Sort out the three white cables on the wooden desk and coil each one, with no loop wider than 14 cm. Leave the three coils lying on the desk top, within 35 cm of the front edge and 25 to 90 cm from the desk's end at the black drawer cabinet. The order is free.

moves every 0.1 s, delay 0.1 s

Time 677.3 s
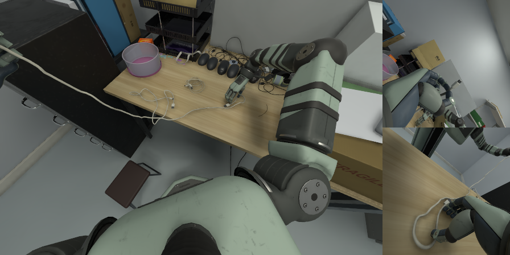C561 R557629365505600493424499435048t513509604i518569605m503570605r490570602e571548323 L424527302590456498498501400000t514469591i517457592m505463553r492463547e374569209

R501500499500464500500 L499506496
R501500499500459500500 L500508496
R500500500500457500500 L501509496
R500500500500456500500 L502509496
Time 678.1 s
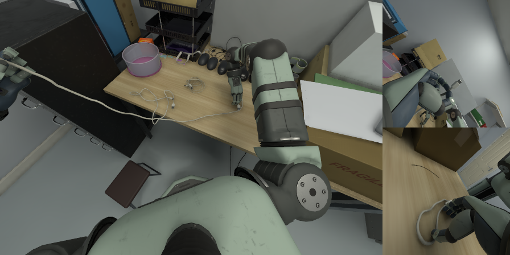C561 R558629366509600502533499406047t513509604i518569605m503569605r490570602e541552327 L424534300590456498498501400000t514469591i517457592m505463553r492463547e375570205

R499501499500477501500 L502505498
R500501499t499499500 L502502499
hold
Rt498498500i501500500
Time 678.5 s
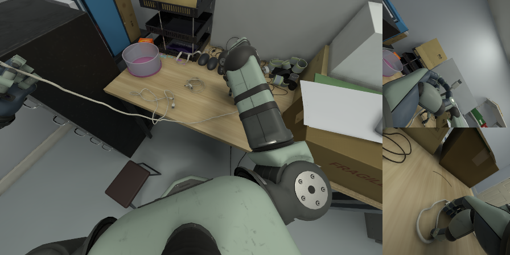C561 R558629366507600504558499419047t514510605i517570606m503570605r490570602e533554327 L425537299590456498498501400000t514469591i517457592m505463553r492463547e376570205

hold
hold
L501499500
hold
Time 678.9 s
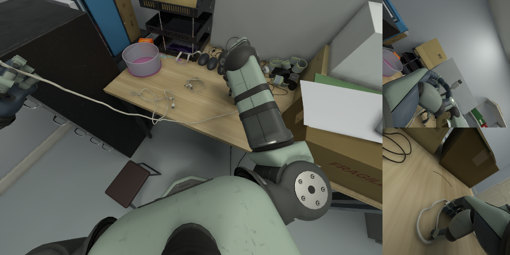C561 R558629366507600504558499419048t513509605i518569606m503569605r490570602e533554327 L425536299590456498498501400000t514469591i517457592m505463553r492463547e375570205

Rt498498499 L502499500
hold
hold
Ri500501499
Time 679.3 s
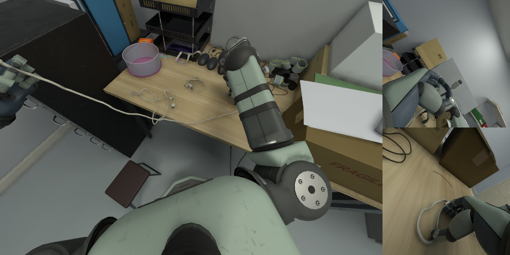C561 R558629366507600504558499419048t512509604i518569606m503569605r490570602e533554327 L425536299590456498498501400000t514469591i517457592m505463553r492463547e375570205

hold
Rt500499500m500501500
hold
Rt500500501
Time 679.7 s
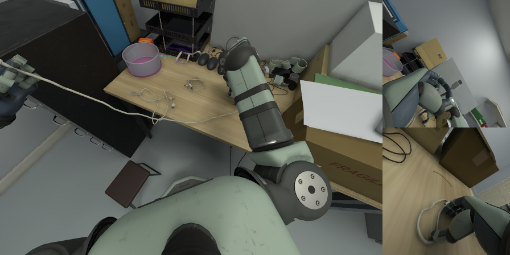C561 R558629366507600504558499418049t512508604i518569605m503569605r490570602e533554327 L425536299590456498498501400000t514469591i517457592m505463553r492463547e375570205

hold
Ri501501501
hold
R501501499500504500500t501500500m500501501 L504500501500500501500
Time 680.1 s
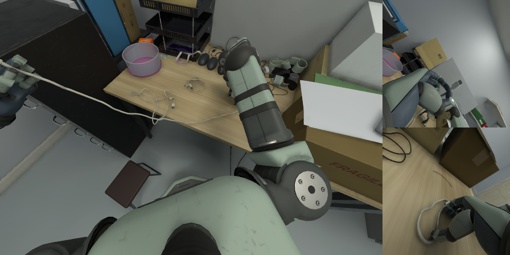C561 R558629366507600504558499418049t512508605i518570605m503570605r490570602e533554327 L425536299590456498498501400000t514469591i517457592m505463553r492463547e375570205

R502501499500512500500t501502499i500498500m500499500r500497500 L510502503500501502500
R502500499500518500500t501506499i499495500m500498500r500494500 L515502505500502503500
R501500499500520500500t501511499i499493500m500496500r500494500 L517503506500503503500
R501499499500519500500t500508500m500495500r500494500 L516503506500503503500
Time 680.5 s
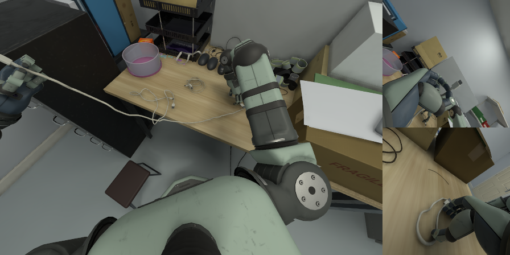C561 R558629366508600503545499411046t513510604i518568605m504569605r490568602e540553327 L428537301591458496496500400000t514469591i517457592m505463553r492463547e375570207

R501497499500519500500i500496500m500495500r500495500 L515503505500502503500
R501495499501519500500i500497500m500495500r500494500 L512502504500501503500
R501493498501519500500r500494500
R500489498500519500500t500494500i500505500m500503500r500506500
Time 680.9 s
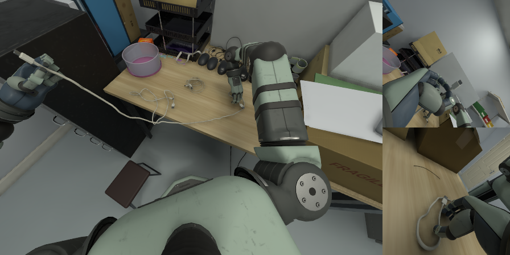C561 R558628366509600500515499401032t513518604i517561605m504563605r490560602e551552327 L434539303592462493493500400000t514469591i517457592m505463553r492463547e374570212

R500483499500518500500t500491500i500509500m500507500r500510500
R501484499500514500500i500508500
R501491498r500506500
hold
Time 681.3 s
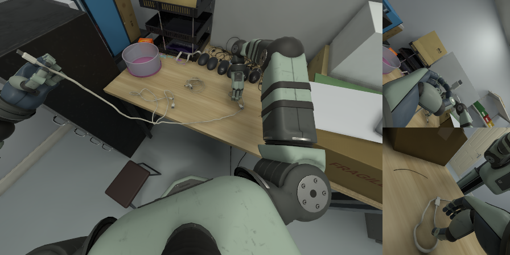C561 R558622366508600498492499400046t513511604i517569606m504569605r490568602e556549326 L434539303592462493493500400000t514469591i517457592m505463553r492463547e374570212

R500500499500500500500
hold
hold
R501499498500512500500t500498500i500502500m500502500r500502500
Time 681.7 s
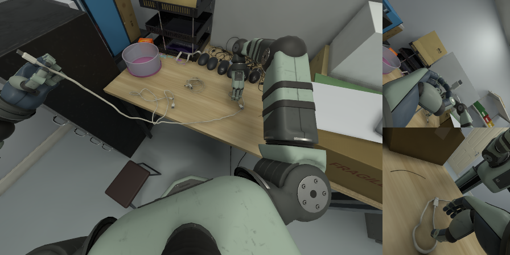C561 R558622365508600498492499400048t513509604i517569606m504569605r490570602e557549326 L434539303592462494493500400000t514469591i517457592m505463553r492463547e374570212

R500499498500525500500
R500498498500539500500t500498500
R500498497500549500500
R500497497500546500500
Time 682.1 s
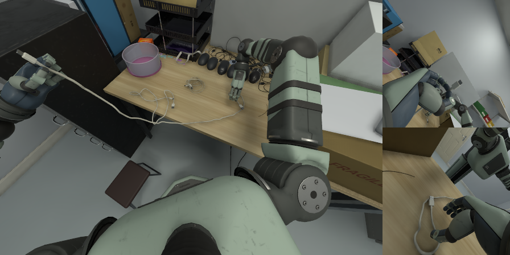C561 R558622365507600495450499413051t513508604i517571606m504571605r490572602e568547323 L434539303592462493493500400000t514469591i517457592m505463553r492463547e374570211

R500498497500537500500
R499498498500528500500
R499499499500522500500
R499499499501519500500
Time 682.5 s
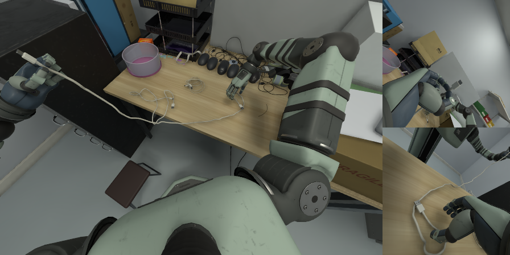C561 R557622364503600492414499450051t513507604i517571606m504571605r490572602e578543318 L434539303592462493493500400000t514469591i517457592m505463553r492463547e374570212

R500499498500519500500
R500499498500519500500
R500499498500520500500
R500499499501525500500
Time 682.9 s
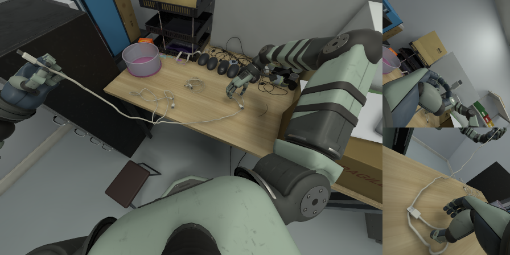C561 R557622364501600491404499473051t513507604i517571606m504571605r490572602e582540314 L434539303592462493493500400000t514469591i517457592m505463553r492463547e374570212

R500499499501531500500e522492480
R499498499500542500500
R499498498500551500500
R499498498500555500500
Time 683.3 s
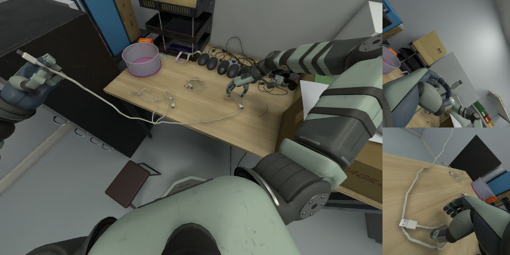C561 R556622364497600492402499520051t513507604i517571606m504571605r490572602e591536305 L434539303592462493493500400000t514469591i517457592m505463553r492463547e374570212

R499499499500556500500
R499499501501556500500e506491484
R499499501501556499500
R499499501500552499500e480484508
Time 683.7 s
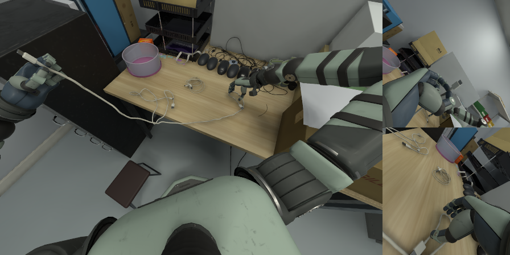C561 R555622364492600497458500591051t513507604i517571606m504571605r490572602e597530294 L434539303592462493493500400000t514469591i517457592m505463553r492463547e374571212

R499499501500548500500e471486518
R500500501501547500500
R500500500501547500500
R500500500500548500500
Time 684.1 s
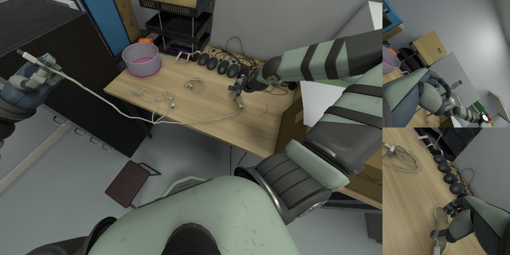C561 R555622365493600503528500596051t513507604i517571606m504571605r490572602e579523304 L434539303592462493493500400000t514469591i517457592m505463553r492463547e374571212

R500500500500552500500
R501500500500555500500
R502500500500557500500
R503501500500557500500
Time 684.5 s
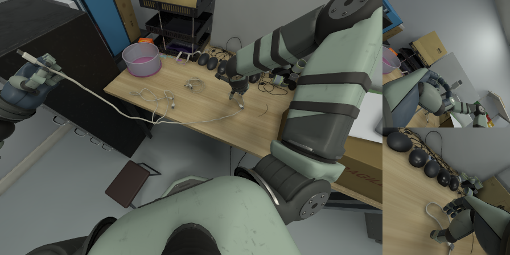C561 R556621365496600507581499558051t513507604i517571606m504571605r490572602e560523312 L434539303592462494493500400000t514469591i517457592m505463553r492463547e374570212

R503501499500557500500e458524518
R503501498500557500500e455526515
R503501497500557499500e457531513
R503501497499556499500e464539512
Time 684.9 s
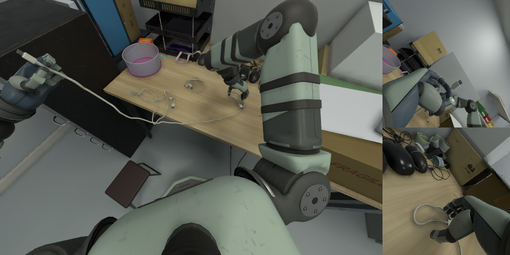C561 R557622365504600508594499467051t513507604i517571606m504571605r490572602e537536320 L434539303592462494493500400000t514469591i517457592m505463553r492463547e374570212

R503503497500556500500e473544513
R502503497500553500500
R501502497500544501500
R500502497500535501500
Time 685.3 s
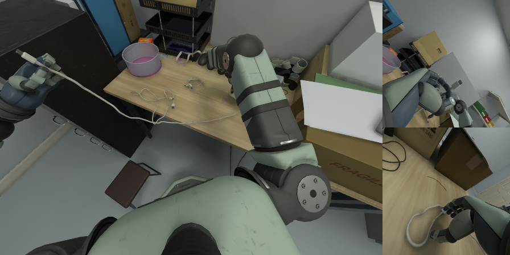C561 R558622364509600503542499409051t513507604i517571606m504571605r490572602e530553325 L434539303592462494493500400000t514469591i517457592m505463553r492463547e374570211

R501502497500527500500
R501502497500519500500e510507504
R502501498500510501500
hold
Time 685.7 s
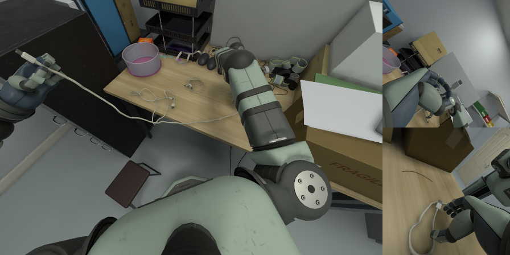C561 R558624363509600500507499400051t513507604i517571606m504571605r490572602e534557327 L434539303592462494493500400000t514469591i517457592m505463553r492463547e374570211

hold
R500499499
R501500497500503500500
R503502492500514500500e514494501
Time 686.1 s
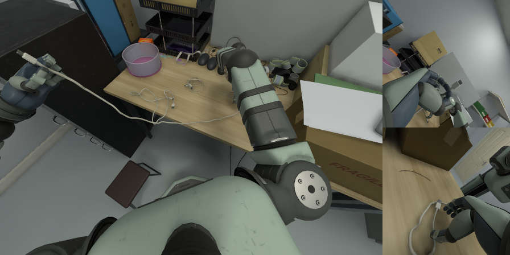C561 R558624363508600500506499400051t513507604i517571606m504571605r490572602e534557327 L434539303592462493493500400000t514469591i517457592m505463553r492463547e374570212

R504505488500522500500e524492502 L501499499
R504506489500519500500e522492501
R502507492500512500500e516498501
R500507496
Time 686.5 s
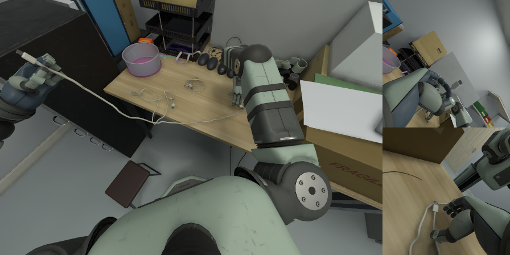C561 R559626359508600497480499402051t513507604i517571606m504571605r490572602e543554328 L434539303592462493493500400000t514469591i517457592m505463553r492463547e374570212

R500507499
R501506499
R501504499500498500500
R501502501501489500500 L500499498500501500500
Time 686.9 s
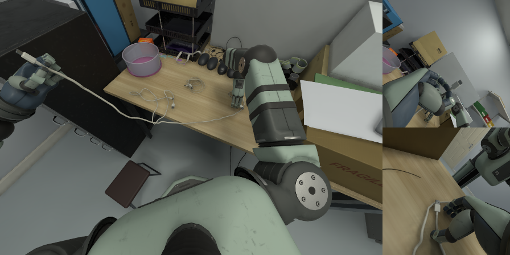C561 R559629359508600497478499402051t513507604i517571606m504571605r490572602e544555328 L434539303592462494493500400000t514469591i517457592m505463553r492463547e374570211

R500501503501479500500 L498500498
R499500504500471500500 L496500498500501500500
R499500504500465500500 L496500499500502500500
R499501505500460501500 L496499498
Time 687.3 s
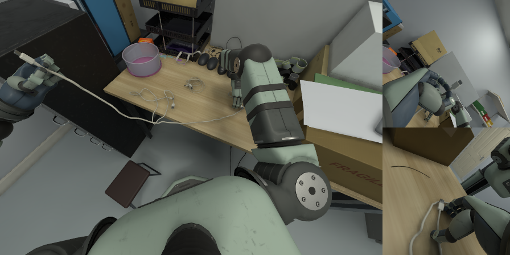C561 R559629361509600500512499401051t513508604i517571606m504572605r490572602e537552327 L433539303592462492491500400000t514469591i517457592m505463553r492463547e374571212

R499501505500457501500 L497499498500502500500
R499501505500456500500t499499500m500500501 L496499498501502500500
R498501505500455500500 L496500498500502500500
R498501504500455500500 L497501499500502500500
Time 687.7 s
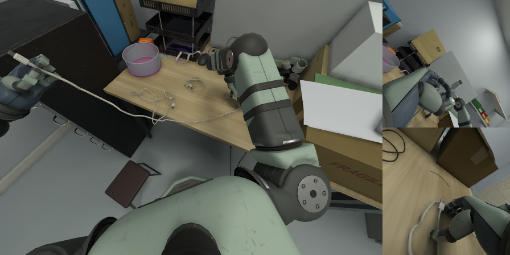C561 R558629363507600505568499427052t513507604i517571606m503571605r490572602e531543323 L430539302592462489488501401000t514469591i517457592m505463553r492463547e374571212

R499501503501455501500 L499502499500502500500
R499501503501455501500 L501505500500502501500
R499502503501455501500m500501501 L503507501500502501500
R499502503500456501500e498479486 L505510502500502500500
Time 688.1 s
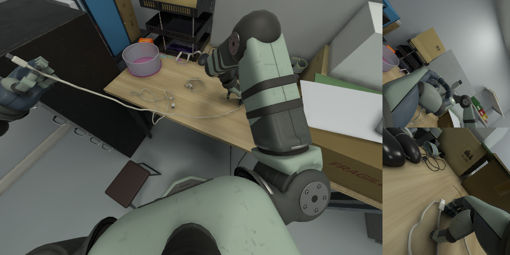C561 R557629365502600508599499485052t513507604i517571606m503571605r490572602e531531316 L430541302592462486486500401000t514469591i517457592m505463553r492463547e374571213

R499502502500456501500 L507512502
R499502501501455501500m501502501 L507512503500501500500
R499502500501455501500 L507512503500502500500e499508506
R500502500500456501500 L507512503
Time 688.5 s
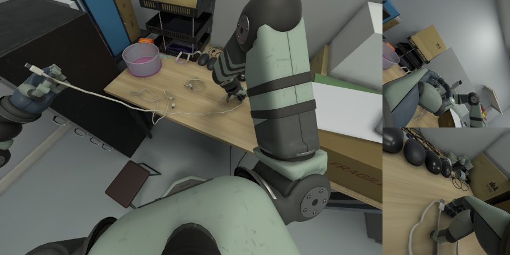C561 R556629366498600508587498549052t513507604i517571606m503571605r490572602e533523311 L432546303591462484483500401000t514469591i517457592m505463553r492463547e374573215

R500502500500456502500m501503501 L507513503500501501500
R500501500500456502500 L507512502500502501500
R500501499500456501500 L508512502
R501501499500456501500m501502500 L507512503500501500500
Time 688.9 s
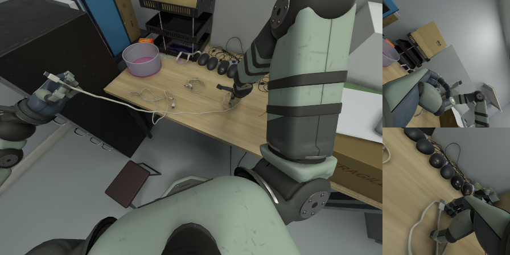C561 R555629366494600504546499589052t513507604i517571606m503572605r490572602e544519310 L434551304591462482481500402000t514469591i517457592m505463553r492463547e374574217

R502501499500455501500 L506513502500501500500
R502501499500455501500 L506513502500502500500
R502500499500455501500 L507513503
R502500498500455501500e533518503 L507513503500501501500
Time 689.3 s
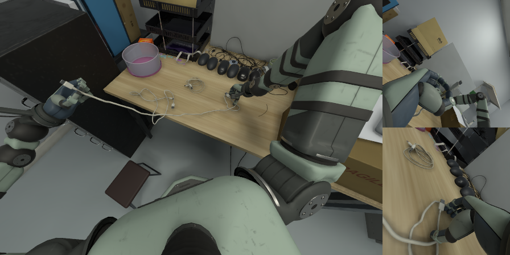C561 R555629365492600499474499597053t513507604i517571606m504573605r490572602e568522308 L436557305590462480479500402000t514469591i517457592m505463553r492463547e374577220

R502500498500455501500m500499500 L506513502500501501500
R502500498500455500500 L506512501501502501500
R502500499500455500500m499499500 L506513502
R502499499500456500500m499499500 L506514503500501501500
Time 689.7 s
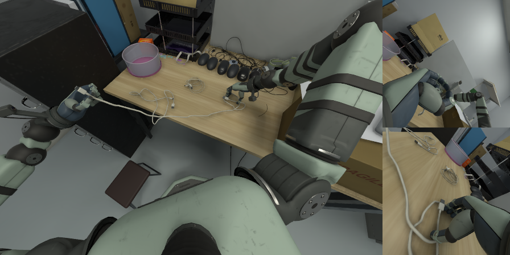C561 R555630364495600494420499559052t513507604i517571606m504572605r490572602e575531312 L439563306590463478477501403000t514469591i517457592m505463553r492463547e374578222

R502499498500456500500 L506513502500501501500
R502499498500456500500 L506511501501501501500
R502500499500458500500 L505511501500501501500
R502500499500468500500 L505510501500501501500
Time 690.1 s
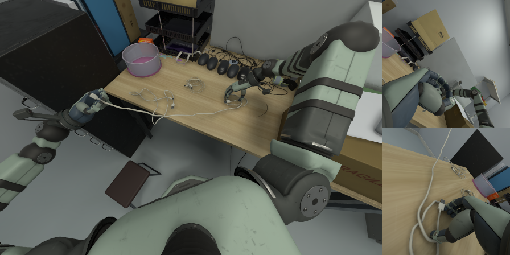C561 R556629364499600492400499498052t513507604i517571606m503572605r490572602e576543319 L441568307591465477475501403000t514469591i517457592m505463553r492463547e374580225

R501500498500477500500 L504508501500501501500
R500499498499480500500 L503506500
R500499499499481500500 L503505500
R501500499500481500500 L503506501500501500500
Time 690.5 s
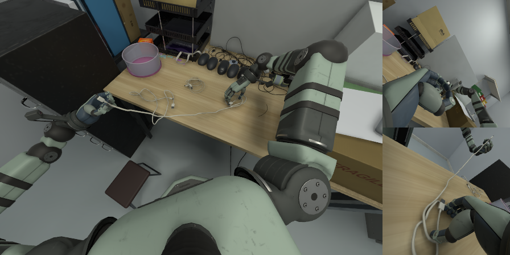C561 R557629364502600492407499462052t513507604i517571606m503572605r490572602e576552322 L443572308591465476474500403000t514469591i517457592m505463553r492463547e374581226

R500500499501480500500 L503507501
R500499499500476500500 L503508500501501501500
R500499499500470500500 L504508501
R501500500500463500500 L505510502500501501500
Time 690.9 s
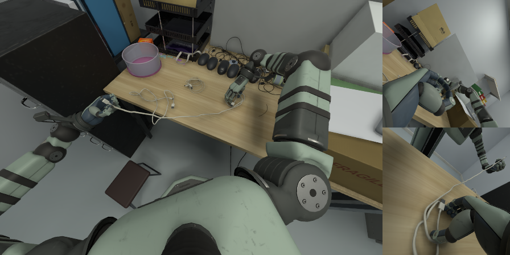C561 R557629364505600493422499438052t513507604i517571606m503572605r490572602e574557324 L444575309590466475473501404000t514469591i517457592m505463553r492463547e375582228

R500500500501457500500 L506512502500501501500
R500500499500456500500e472504509 L506513502500501501500
R500500499500456500500e467494507 L506512501500502501500
R500500499500455500500i501501499e464491505 L506513501
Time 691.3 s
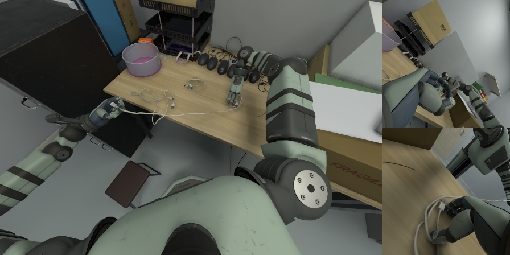C561 R558629365507600497470499405052t513507604i517571606m503571605r490572602e566562327 L446580310591467473472500404000t514469591i517457592m505463553r492463547e375583231

R500500500501456500500e460492504 L506513502500501501500
R501500500501459500500m501501500e458493502 L506511502501501501500
R501501499500463500500e460501501 L505509501501501501500
R501501498499474500500e466504500 L504507501
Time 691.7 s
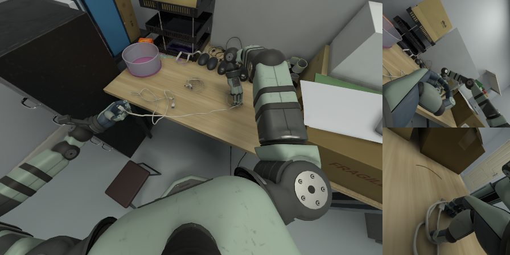C561 R558629366508600503540499408052t513507604i518572605m503571605r490572602e545558329 L449586311590468471469501405000t514469591i517457592m505463553r492463547e377586234

R501500498500485500500i500500501m501501501 L503505501
R502500499501494500500i500499501 L502503500
Rm500501501
R502500499500500500500
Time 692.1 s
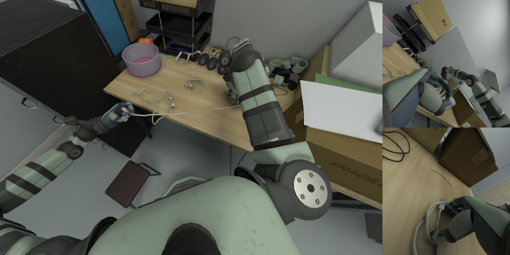C561 R558629366507600504558499418052t513507604i518572605m504571605r490572602e538558328 L450588311590469471469501405000t514469591i517457592m505463553r492463547e377587235

hold
hold
hold
hold
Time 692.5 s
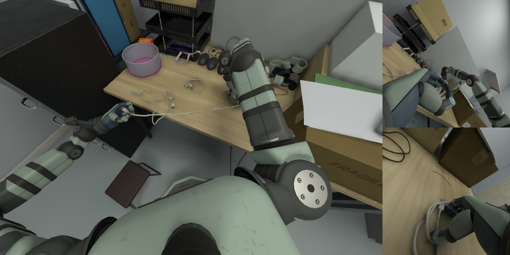C561 R557629366507600504557499418052t513507604i518572605m503571605r490572602e538558328 L450588311590469471469501405000t514469591i517457592m505463553r492463547e377587235

hold
Rm501502500
hold
hold
L504505501500499502500
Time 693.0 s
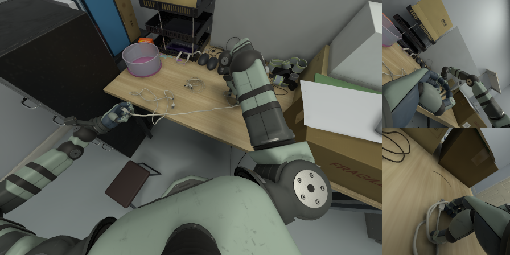C561 R557629366507600504557499418052t513507604i518571605m504572605r490572602e538558328 L450588311590469471469501405000t514469591i517457592m505463553r492463547e377587235

Rm500501500 L509513502501497504500
R501501498501505500500 L512517503501496504500
R501500498501512500500e509490499 L513518504501496504500
R501500498500516500500 L513518504501495505500e503507505
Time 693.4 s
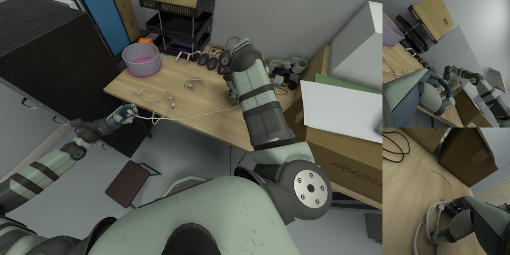C561 R558629366508600504553499415053t513507604i518571605m504572605r490572602e540556328 L453594313593473474473500404000t514469591i517457592m505463553r492463547e378588237

R501500498500517500500 L512519503501495505500e503508504
R501499498500517500500 L508513502501497504500
R500498498500517500500m499500501 L504505500
R500497498500518500500m499499500
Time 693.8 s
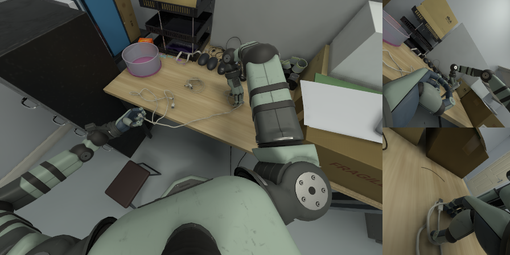C561 R558629365509600501530499405053t512507604i518571606m504573605r490572602e548554328 L457600315596479479479500402000t514469591i517457592m505463553r492463547e378589238

R501496498501518500500
R501493498501516500500 L500499499
R500490498500515500500
R500485498500514500500
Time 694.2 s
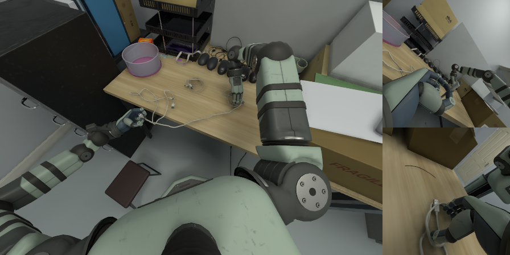C561 R558627365508600500505499400052t512507604i518571606m503572605r490572602e554552327 L457600314596479479479500402000t514469591i517457592m505463553r492463547e378589238

R500482498500514500500
R500485498500510500500
hold
hold
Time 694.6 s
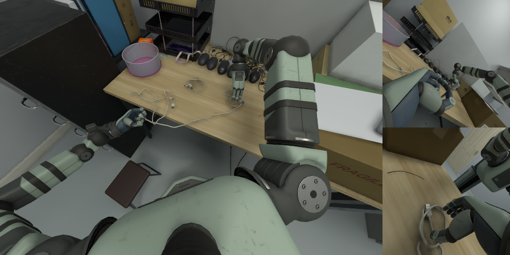C561 R558621364508600498488499401052t512507604i518571606m503572605r490572602e558548326 L457600315596479479479500402000t514469591i517457592m505463553r492463547e378589238

hold
hold
R501499499500511500500t500501500m500499500r500499500
R500498499500525500500t500504500i500496500m500496500r500496500
